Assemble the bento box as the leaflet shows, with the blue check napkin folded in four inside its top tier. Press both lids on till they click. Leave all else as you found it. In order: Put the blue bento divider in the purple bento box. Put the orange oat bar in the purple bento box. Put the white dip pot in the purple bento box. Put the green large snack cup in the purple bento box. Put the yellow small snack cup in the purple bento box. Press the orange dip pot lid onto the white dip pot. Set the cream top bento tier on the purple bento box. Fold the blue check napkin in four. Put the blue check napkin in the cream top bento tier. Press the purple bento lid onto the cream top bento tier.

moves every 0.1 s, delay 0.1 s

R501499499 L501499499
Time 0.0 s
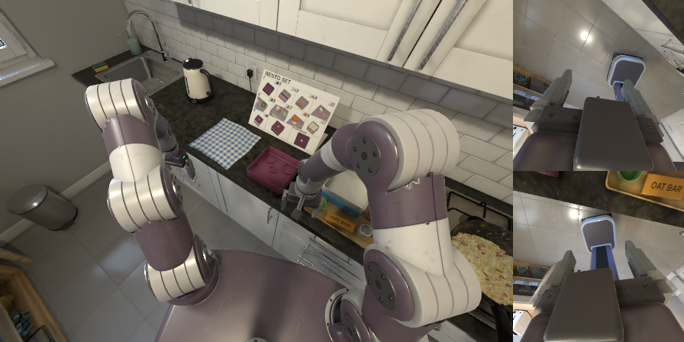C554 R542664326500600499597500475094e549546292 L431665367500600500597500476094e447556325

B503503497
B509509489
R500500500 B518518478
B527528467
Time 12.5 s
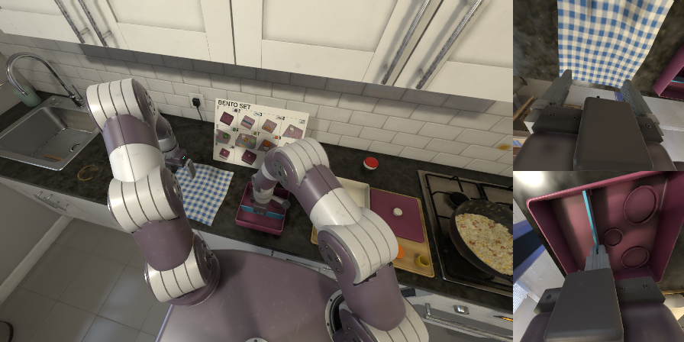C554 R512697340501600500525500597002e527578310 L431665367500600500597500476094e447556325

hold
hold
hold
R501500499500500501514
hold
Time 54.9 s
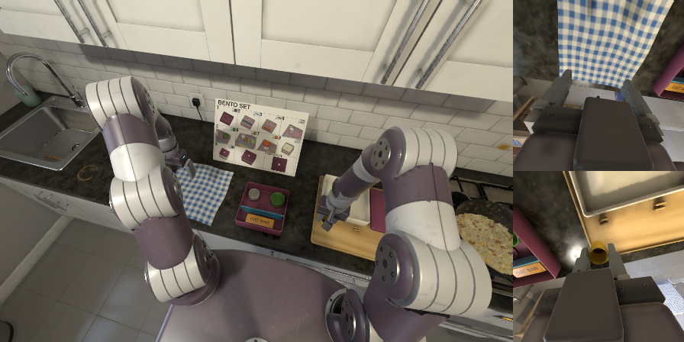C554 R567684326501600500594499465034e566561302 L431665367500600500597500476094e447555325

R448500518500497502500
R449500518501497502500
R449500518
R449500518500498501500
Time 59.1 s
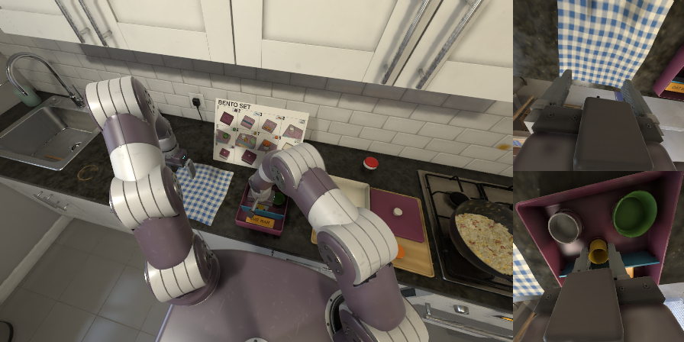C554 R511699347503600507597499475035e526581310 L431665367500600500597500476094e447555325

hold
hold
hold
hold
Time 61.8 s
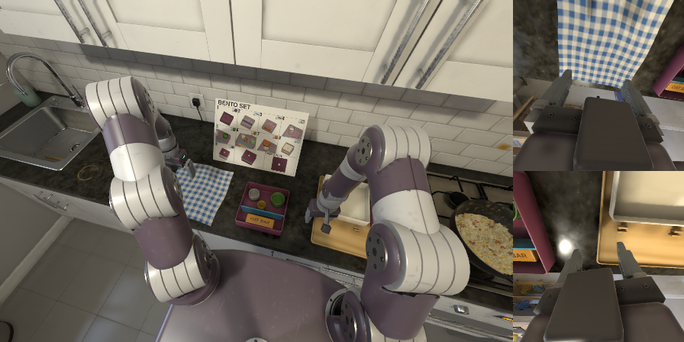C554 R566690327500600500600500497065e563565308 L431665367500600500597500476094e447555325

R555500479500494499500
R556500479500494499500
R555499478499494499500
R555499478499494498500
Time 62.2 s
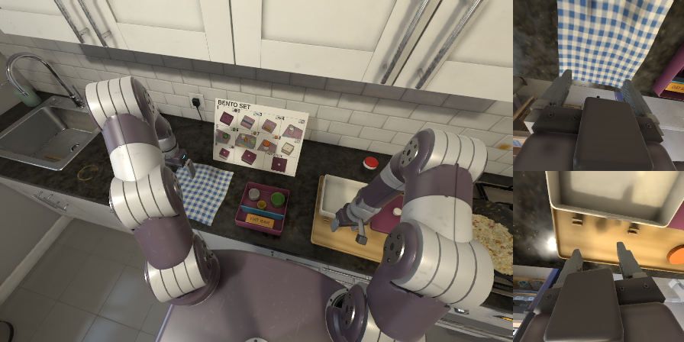C554 R589690319499600501600501506065e580564303 L431665367500600500597500476094e446555325

R555500479500494498500
R555500479500494499500
R556499479499494499500
R556500479499494499500
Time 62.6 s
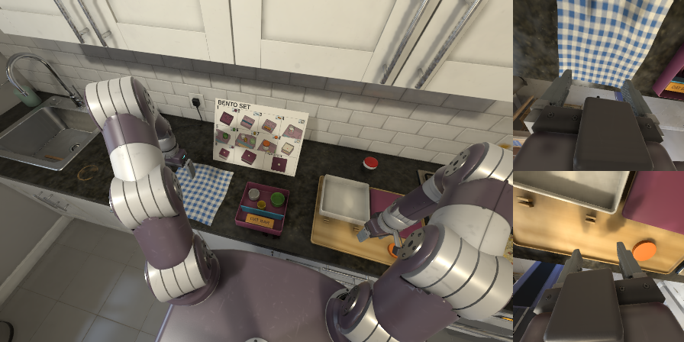C554 R612689311499600501599500515065e596565295 L431665367500600500597500476094e446555325

R554502479499494499500
R550505480500494499500
R538511485500495498500
R523515490499496499500
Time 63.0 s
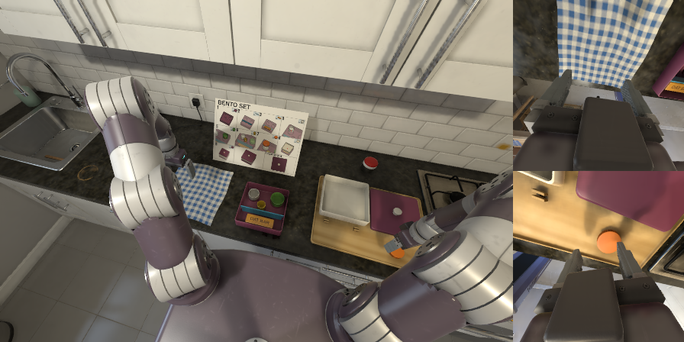C554 R633691303499600501597501524065e609569286 L431665367500600500597500476094e446555326

R511510496
hold
hold
hold
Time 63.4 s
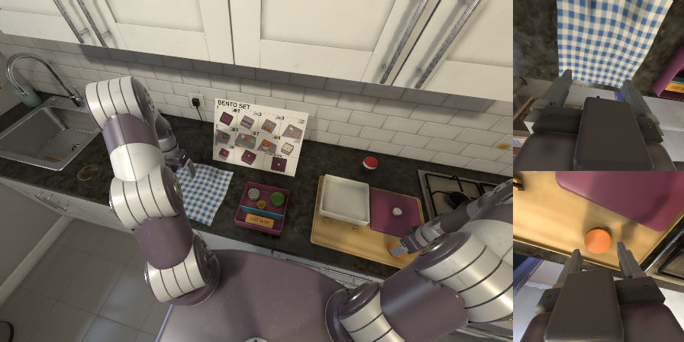C554 R637695301500600500596500526065e614573285 L431665367500600500597500476094e446555325

hold
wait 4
R499499499
hold
hold
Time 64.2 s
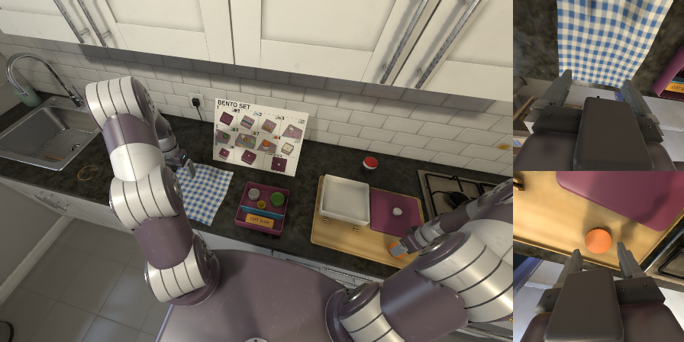C554 R637695301500600500596500526065e614573285 L431665367500600500597500476094e446555326

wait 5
R499506500
R500513500501500499500
R500515500
R500514499
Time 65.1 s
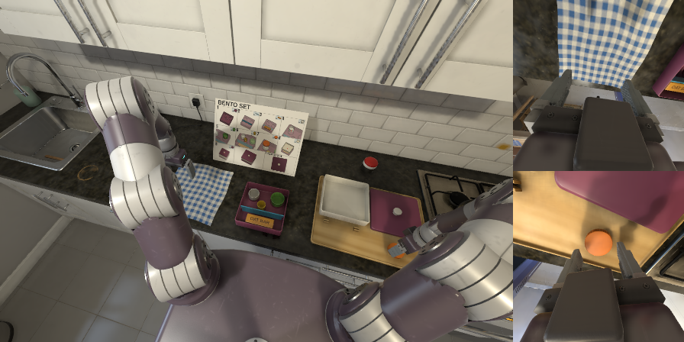C554 R637698302500600500596500526065e614576286 L431665367500600500597500476094e446555326

R500511499
R500507499500500500460
R499503499500500500460
R499502499500500500460
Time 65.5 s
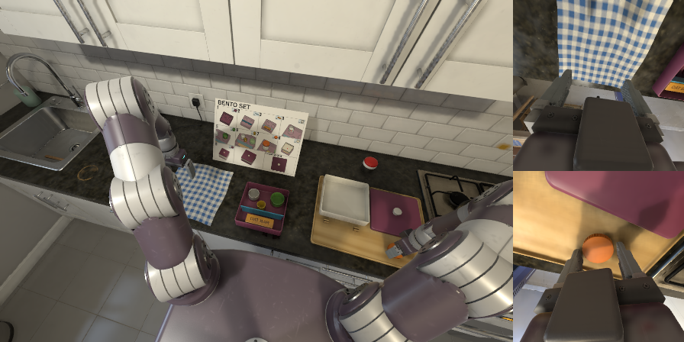C554 R637703302501600500596499526054e616580287 L431665367500600500597500476094e446555326

R499502499500500500490
R499502499500500500490
R499502499500500500490
hold
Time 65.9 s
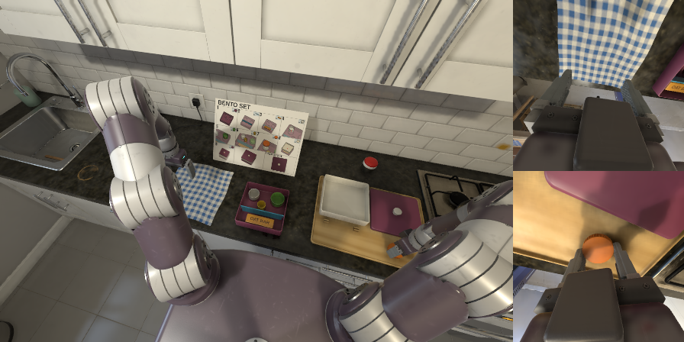C554 R638703302501600500596499526054e616580287 L431665367500600500597500476094e446555326

hold
hold
hold
R496489501
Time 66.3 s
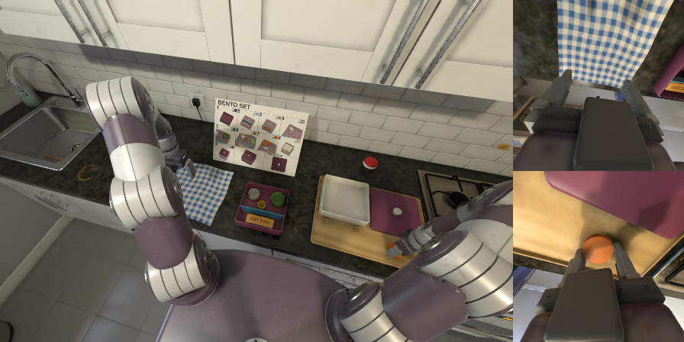C554 R638703302501600500596499526054e616580287 L431665367500600500597500476094e446555326

R490475503
R478466508500499500500
R466466513500498501500
R457476518500497501500
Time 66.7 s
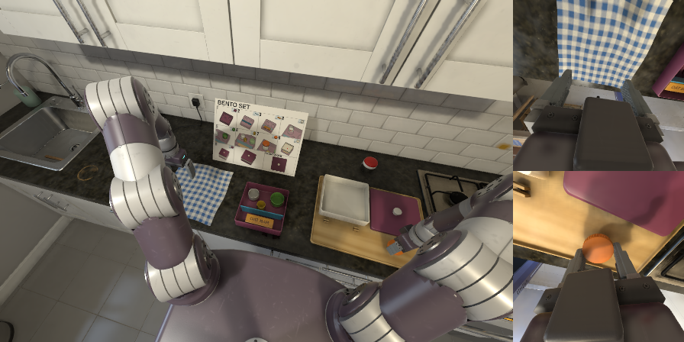C554 R633694304501600500596499527054e610572287 L431665367500600500597500476094e446555325

R451488521500497501500
R448497522501497501500
R448500522501497501500
R448500522500497501500
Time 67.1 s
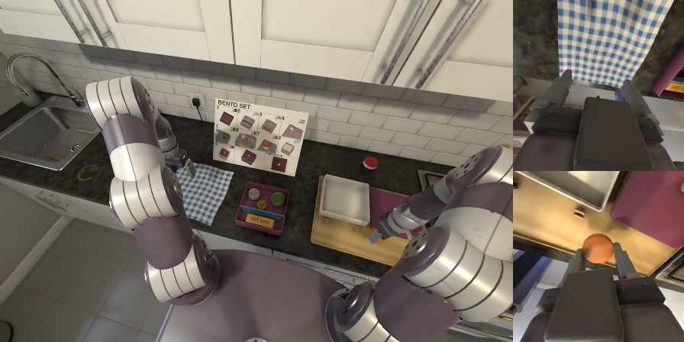C554 R614688312501600500595499531054e598565294 L431665367500600500597500476094e447555326

R448500522500497501500
R447500522501497501500
R448500522501497501500
R448500522501497501500
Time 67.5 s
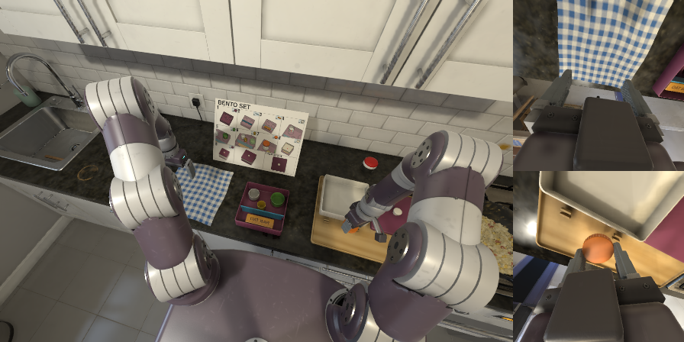C554 R592688322502600500594499535054e582564302 L431665367500600500597500476094e446555325

R448500522500497502500
R448500522500497502500
R449500522501497501500
R449500522501497501500
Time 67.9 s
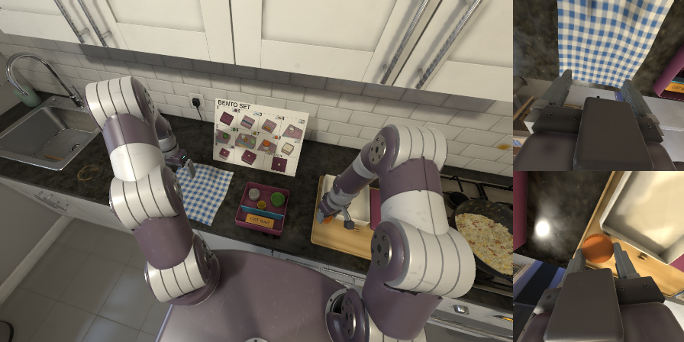C554 R570688332501600500592499539054e566565308 L431665367500600500597500476094e447555325

R448500522500497501500
R448499522500497501500
R448499522501497501500
R448500522501497502500
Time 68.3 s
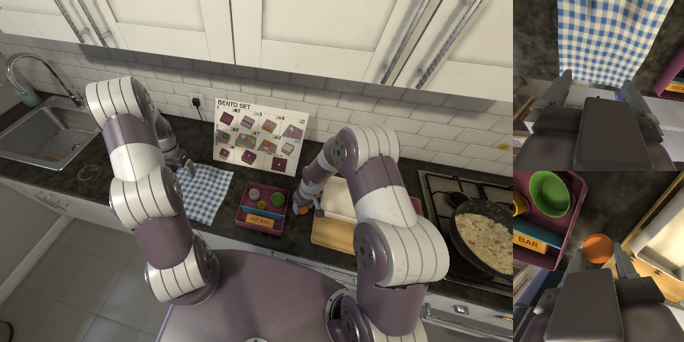C554 R549689341502600500590499543054e551568311 L431665367500600500597500476094e447555325

R449500522500497502500
R449500522500497501500
R449499522501497501500
R450499522501497501500
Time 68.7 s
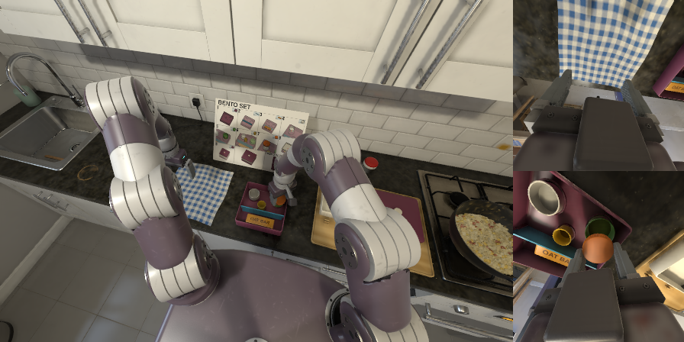C554 R527689351501600500588499547054e538574313 L431665367500600500597500476094e447555325

R452499520
R460499516501498501500
R472499511501498501500
R486499506
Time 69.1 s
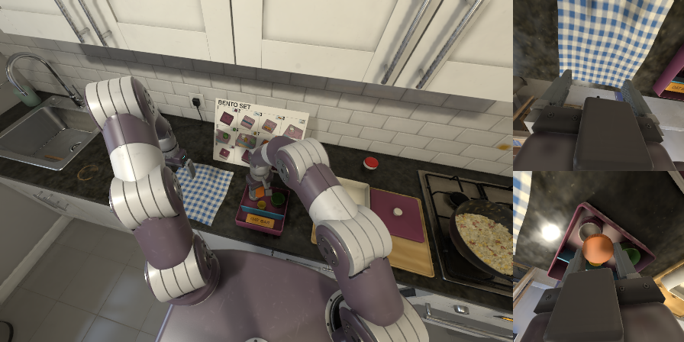C554 R508689359501600500587499550054e528582314 L431665367500600500597500476094e447555325

hold
hold
hold
hold
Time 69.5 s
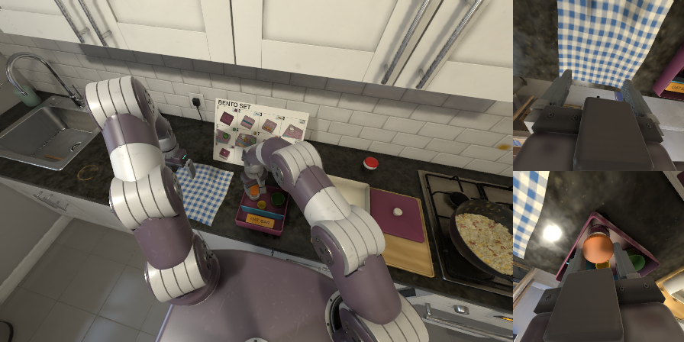C554 R504689361500600501586499550054e526584314 L432665367500600500597500476094e447555325

hold
hold
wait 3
R501502498502500502500
R502504498505500503500
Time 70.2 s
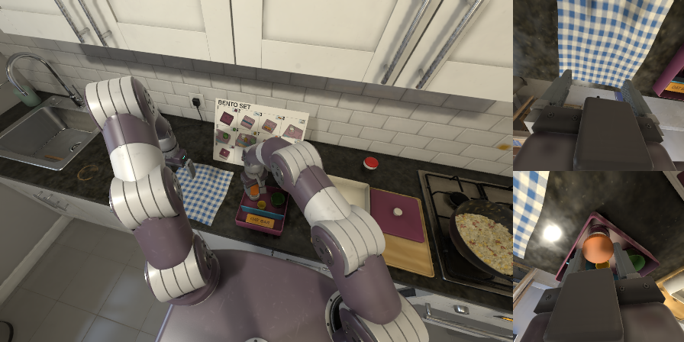C554 R504689361500600501586499550054e526584314 L431665367500600500597500476094e447555325

R502506497508500505500
R502508495510500506500
R503507495509500506500
R503505497507500505500
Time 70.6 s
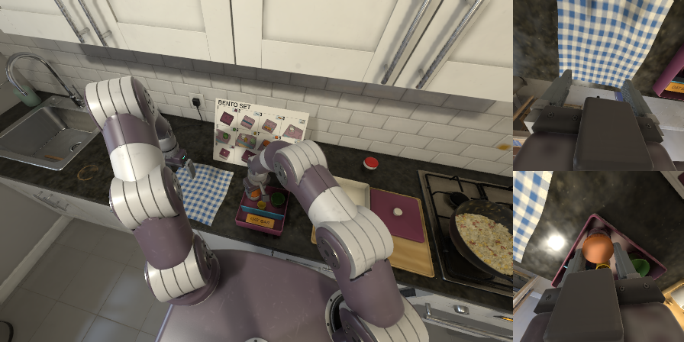C554 R504693360493599513586500550054e528582313 L431665367500600500597500476094e447555325

R502506498
R500506499
R499505501497499498500
R498503504494500496500
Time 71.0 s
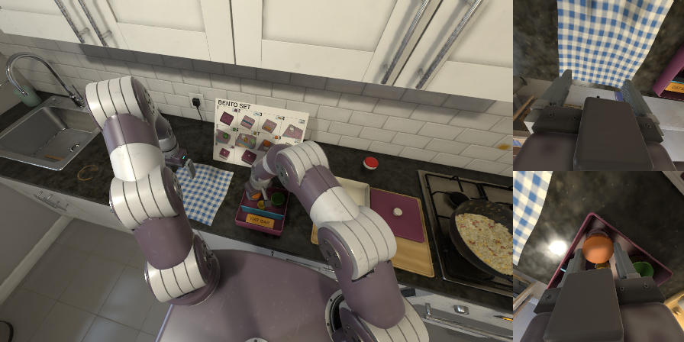C554 R504695360490598517586500550054e528582313 L431665367500600500597500476094e447555325

R498504503489500493500
R500504500487500492500
R501504499491500495500
R501504498
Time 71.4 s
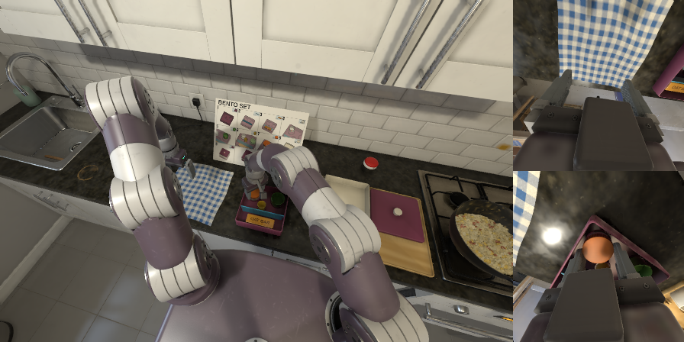C554 R504697361499600501586500551054e526589316 L431665367500600500597500476094e447555325

R501502498
hold
hold
hold
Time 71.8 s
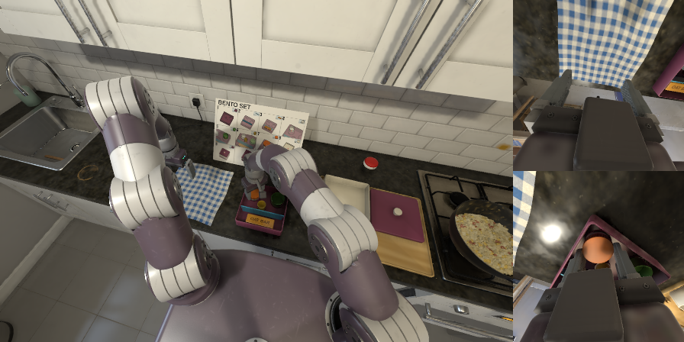C554 R504698361500600500586500551054e526591317 L431665367500600500597500476094e447555325

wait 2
R501504499
R501507499
R501509498500500500500
R501512498
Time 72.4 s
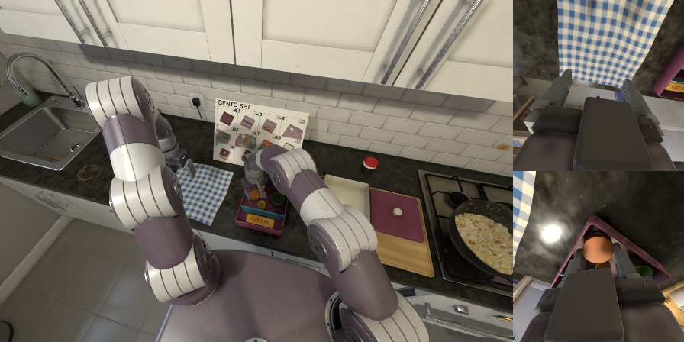C554 R504698362500600500586500551054e526592317 L431665367500600500597500476094e447555326

R501514498
R501514498
hold
hold
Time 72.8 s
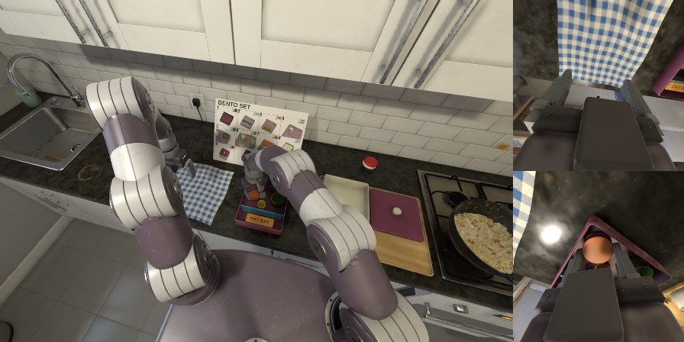C554 R503699363500600501586500551054e525593318 L431665368500600500597500476094e447556327

R502509498
R502505498
R501502498
R501501498
R501500498
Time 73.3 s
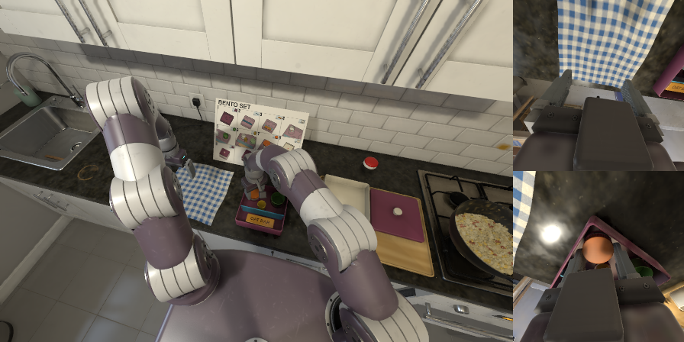C554 R504698362500600500586500551054e526592317 L431665367500600500597500476094e447555326

hold
hold
hold
R501501498500500500510
R501501498500500500506
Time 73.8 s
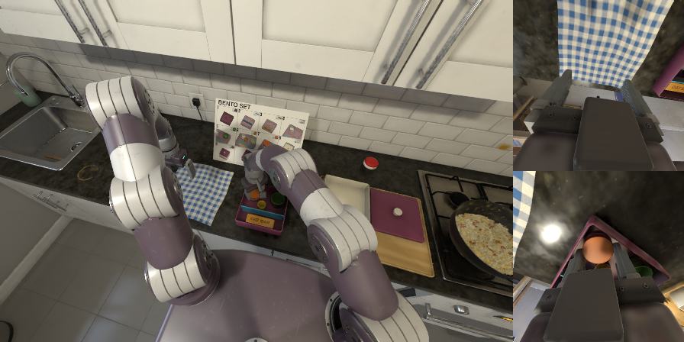C554 R504698361500600500586500551054e526592317 L431665367500600500597500476094e447555325

hold
hold
hold
hold
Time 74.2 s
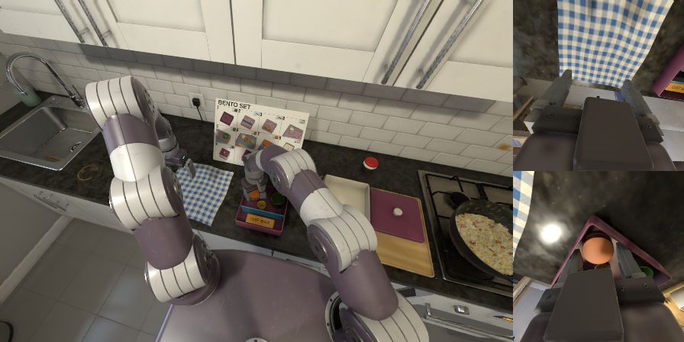C554 R504699361500600500586500551064e526592316 L431665367500600500597500476094e447555325

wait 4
R501499498
R502499498
hold
hold
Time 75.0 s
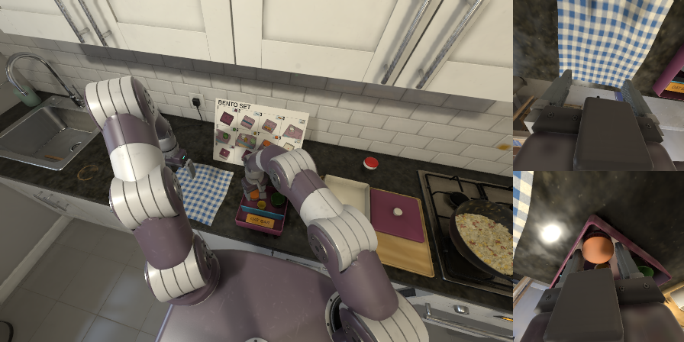C554 R504699361500600500586500551060e526592316 L431665367500600500597500476094e447555325

hold
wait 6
R501493499
R503486498
R512476495500498500500
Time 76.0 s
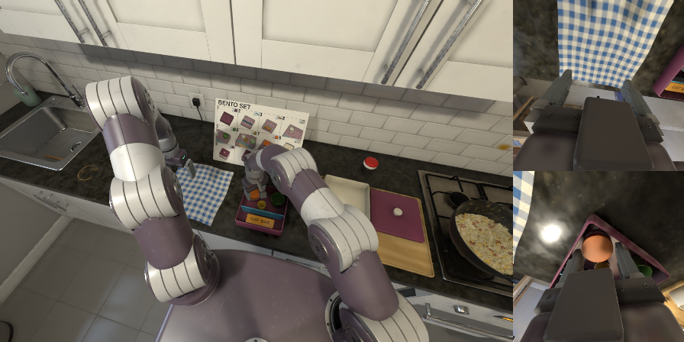C554 R504697361500600500586500551060e526591316 L431665367500600500597500476094e447555325

R525470490500494500500
R539475486500490500500
R549486484500487500470
R553495482499487499500
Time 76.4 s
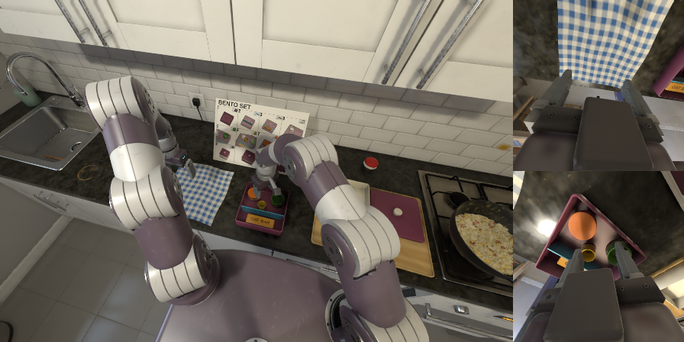C554 R516687357500600500580500560060e532578314 L432665367500600500597500476094e447555325

R555499482499487499500
R554501482499487499500e529486501 Le500501500
R554501482500487499500
R555500481500487499500
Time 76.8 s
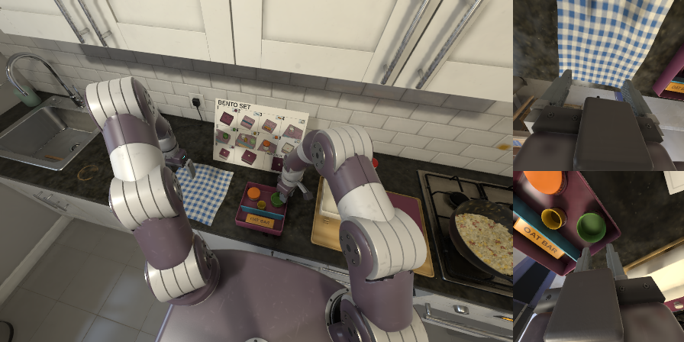C554 R539687350499600500568501574030e545571313 L431666367500600500597500476094e447556325

R555500481500487499500
R555500481499488499500
R555501481499488499500
R555501482500487499500
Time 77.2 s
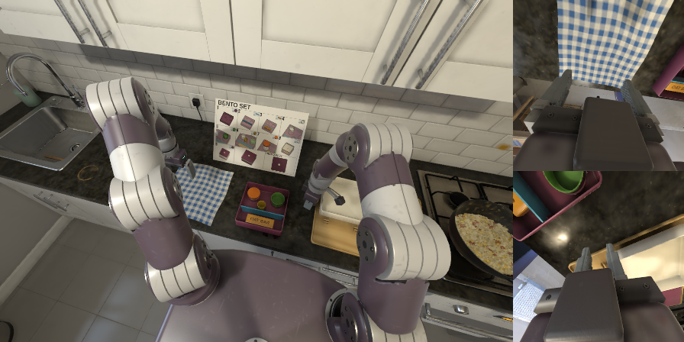C554 R561687343499600500553501585030e559567312 L431665367500600500597500476094e447556325

R554500482500487499500
R553500482500488499500
R552500482500488499500
R542501485500490499500
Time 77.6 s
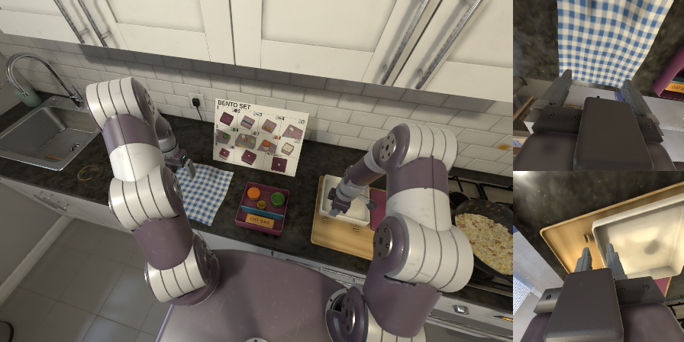C554 R583687336499600500536500593030e574566308 L431666367500600500597500476094e447556325

R530500489499493499500
R516500494
R505500497500499499500
hold
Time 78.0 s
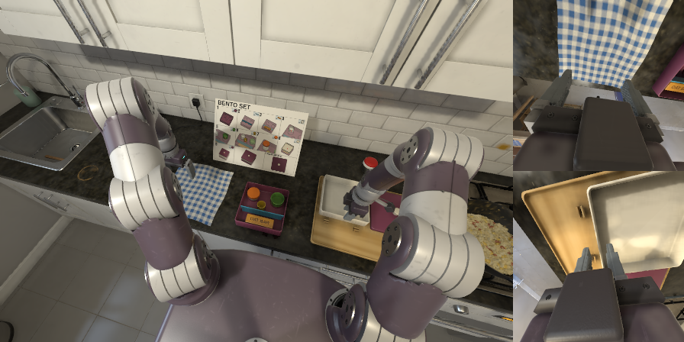C554 R594687333499600500528501596030e583566306 L431665367500600500597500476094e446556325

hold
hold
hold
hold
hold
